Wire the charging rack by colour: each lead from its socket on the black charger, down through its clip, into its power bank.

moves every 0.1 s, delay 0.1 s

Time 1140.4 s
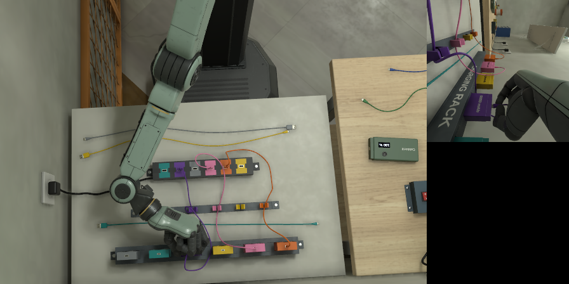C578 R485829238518551416596474505000t519549626i525565631m508554575r486552568e479771352

hold
R499506501500500498500
R499506500501500496500
R499506500501500497500
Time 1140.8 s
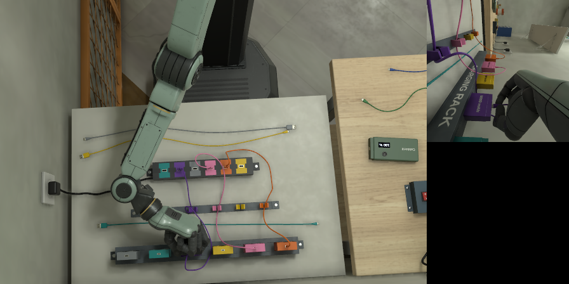C578 R485829238520551416596471505000t519549626i525565631m508554575r486552568e479770351

hold
hold
R500506500
hold
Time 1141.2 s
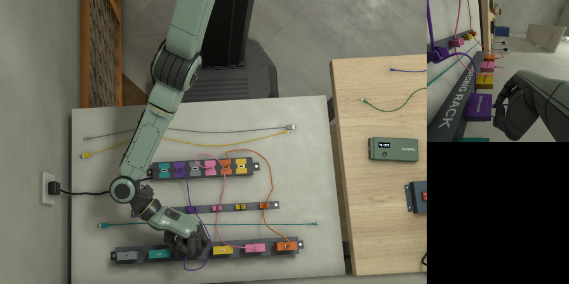C578 R485829238520550416595470505000t519549626i525565631m508554575r486552568e478770351

R500507499
hold
R500507499
R499507499500500500500
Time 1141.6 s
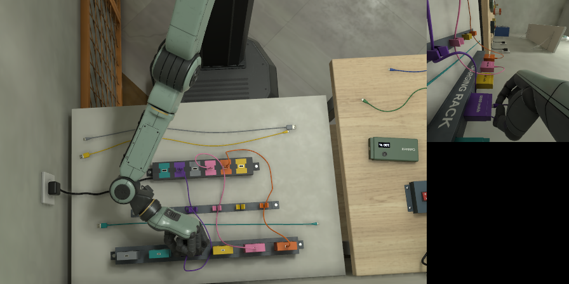C578 R485829237520550416595470505000t519549626i525565631m508554575r486552568e478769350

R499507499500500499500
R499507500501500498500
R499507500501500497500
hold
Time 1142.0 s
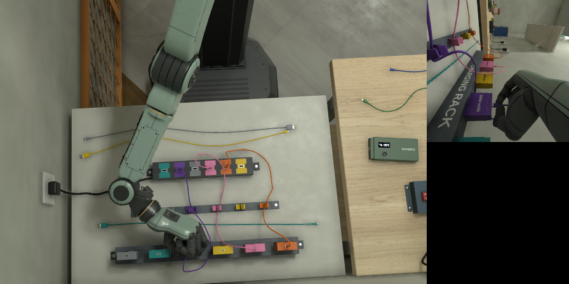C578 R485829237522550416594467505000t519549626i525565631m508554575r486552568e477768348

R500507501500500501500
R501507501500500504500
R501506501500500505500
R500507501500500504500
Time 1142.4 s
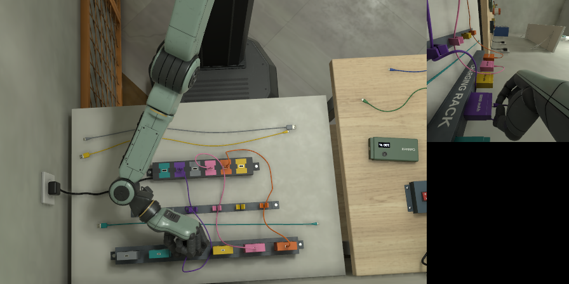C578 R485829237520551416596471505000t519549626i525565631m508554575r486552568e478769350

R500507501500500503500
R500507501500500501500
R499507501500500498500
R499507500500500497500
